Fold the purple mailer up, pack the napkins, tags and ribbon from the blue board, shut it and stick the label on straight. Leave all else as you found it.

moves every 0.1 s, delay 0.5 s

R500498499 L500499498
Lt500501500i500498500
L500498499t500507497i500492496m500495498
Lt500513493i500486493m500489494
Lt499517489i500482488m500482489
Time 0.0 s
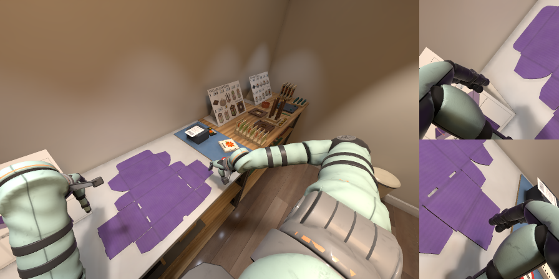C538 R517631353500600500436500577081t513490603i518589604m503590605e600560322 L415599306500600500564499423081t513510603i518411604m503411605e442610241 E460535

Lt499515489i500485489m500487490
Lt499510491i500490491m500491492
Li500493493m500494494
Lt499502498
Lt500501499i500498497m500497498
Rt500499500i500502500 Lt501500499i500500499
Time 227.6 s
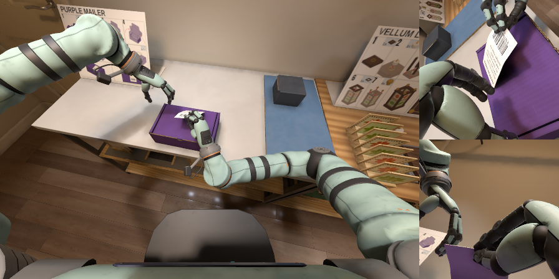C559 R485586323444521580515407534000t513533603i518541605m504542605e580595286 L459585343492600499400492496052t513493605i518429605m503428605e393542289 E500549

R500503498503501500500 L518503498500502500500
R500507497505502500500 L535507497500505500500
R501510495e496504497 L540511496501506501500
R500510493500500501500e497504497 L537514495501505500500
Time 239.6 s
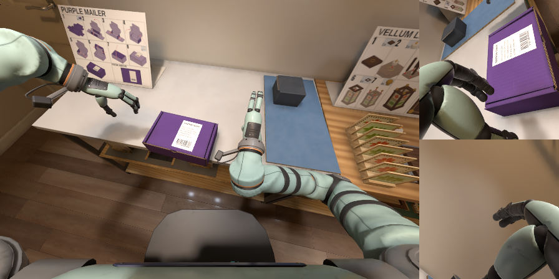C559 R533581325522550584512413549081t513482599i518597600m504598601e592603271 L436581326500600500403500475053t513493605i517428605m504428606e374534261 E500549

L512513470502511501500t500512500i500488500m500488500
L514514466503513500500t500516499i500486500m500484500
L514515466503513500500t500517496i500482496m500482497
L515515467503513500500t500515494i500485494m500485495
L518515469503513500500
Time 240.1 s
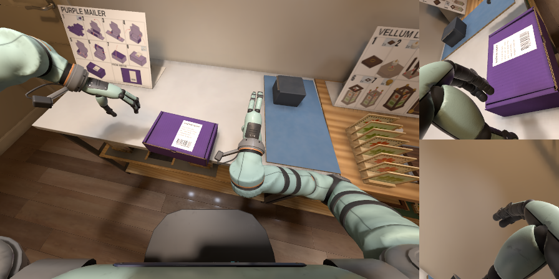C559 R533581324522550584512413549081t513482599i518597600m504598601e592603271 L436581325500600500403500477053t513493605i517428605m504428606e373534260 E500549

L524516473503513500500i501492496m500495497
L530517479504512500500e504515516
L531519485504510500500e507518522
L527522489504508501500i500496497e508523522
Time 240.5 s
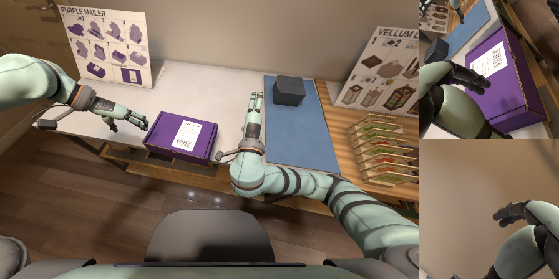C559 R533581324522550584512413549081t513482599i518597600m504598601e592603271 L442589311500600505400500496081t513511603i517410604m504410605e372534256 E500549

L517526494
L507526498501501500500
L503516505
L504504512
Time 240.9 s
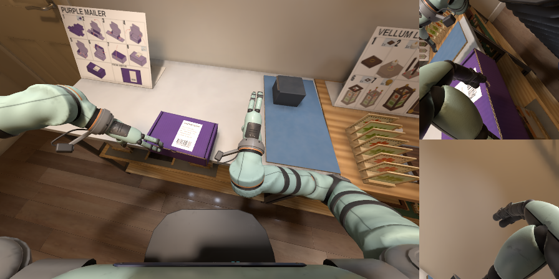C559 R533581325522550584512413549081t513482599i518597600m504598601e592603271 L453597301501599511401499514081t513518599i518405602m504402601e373540261 E500549

L505499515
L505499515
L505498515
L505498515m499500500
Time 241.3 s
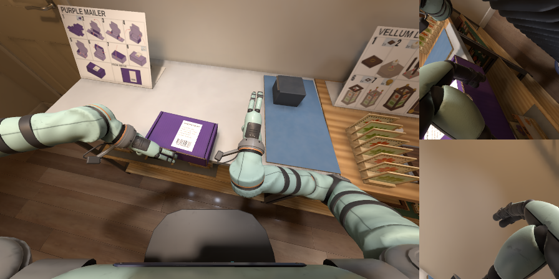C559 R533581324522550584512414549081t513482599i518597600m504598601e592603271 L459608299501599513402498520081t513519599i518404601m504402601e375549266 E500549

L505499515
L504499514
L503498508
L501497500
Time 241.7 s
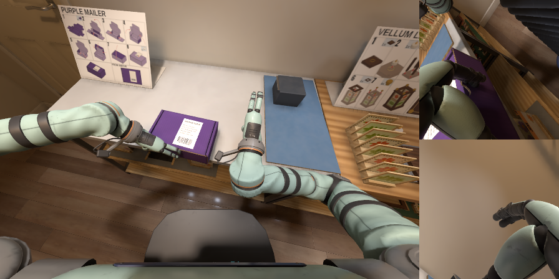C559 R533581324522550584512413549081t513482599i518597600m504598601e592603271 L461609305501599513402498520081t513519599i518404601m504402601e377551270 E500549

L498492492
L494484487
L490471490
L487462498499499500500
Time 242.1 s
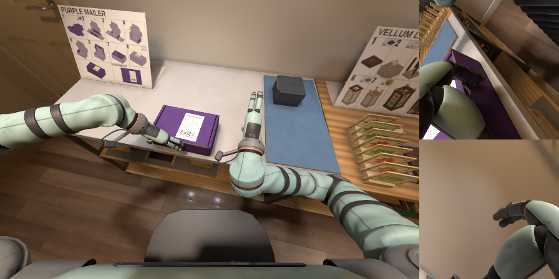C559 R533581324522550584512413549081t513482599i518597600m504598601e592603271 L463609313501599513402498520081t513519599i518404601m504402601e381553274 E500549

L479466507498495500500
L471474513496490499500
L467480515495487499500
L466482516496487500500
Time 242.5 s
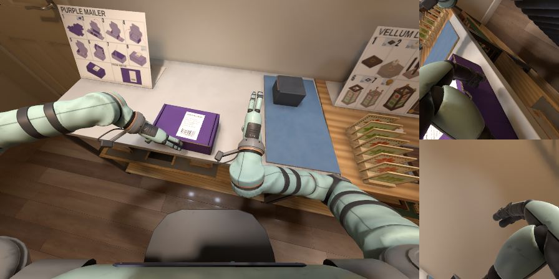C559 R533581324522550584512413549081t513482599i518597600m504598601e592603271 L461604309501599514402498520081t513519599i518404601m503402601e378547270 E500549

L466483516496487500500
L466483516495486500500
L467483516495486500500
L470484515496487500500
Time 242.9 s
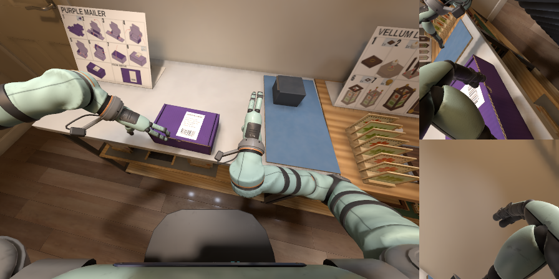C559 R533581324522550584512413549081t513482599i518597600m504598601e592603271 L450591313501599510400500509081t513519599i518404601m503402601e374538263 E500549

L482490509498492500500
L495496502
hold
hold
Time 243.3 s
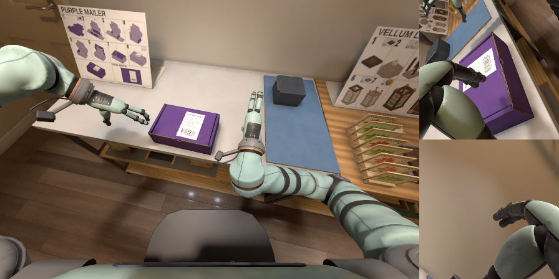C559 R533581324522550584512413549081t513482599i518597600m504598601e592603271 L435584321500600503401500488081t513519599i518404601m503402601e373533258 E500549

hold
hold
hold
hold
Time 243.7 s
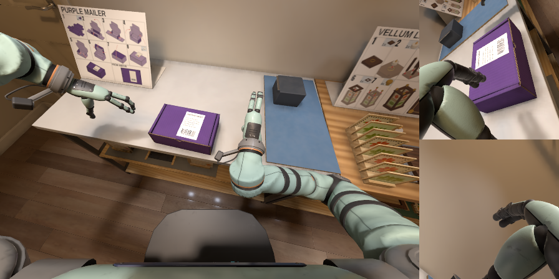C559 R533581324522550584512413549081t513482599i518597600m504598601e592603271 L428581324500600500402500479081t513519599i518404601m503402601e372532257 E500549

hold
hold
hold
hold
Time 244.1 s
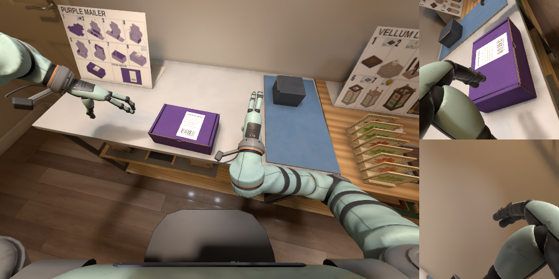C559 R533581324522550584512413549081t513482599i518597600m504598601e592603271 L428581324500600500402500479081t513519599i518404601m503402601e372532257 E500549

hold
hold
hold
hold
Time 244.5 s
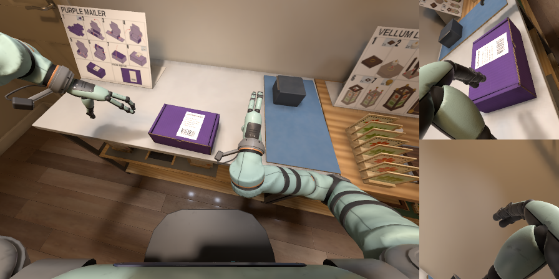C559 R533581324522550584512413549081t513482599i518597600m504598601e592603271 L428581324500600500402500479081t513519599i518404601m503402601e372532257 E500549

done
